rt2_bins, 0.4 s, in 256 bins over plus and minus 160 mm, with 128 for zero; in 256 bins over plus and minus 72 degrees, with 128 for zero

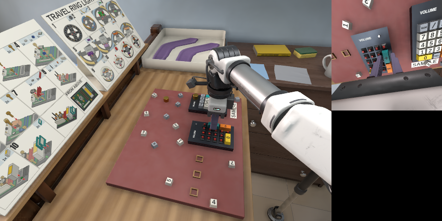R 604 4 927, 0 1 -100, 3 -100 -1, 24. Camera 606 467 1387, 25 -70 -67, -96 -29 -6

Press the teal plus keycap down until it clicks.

0 128 117 134 128 128 128 200
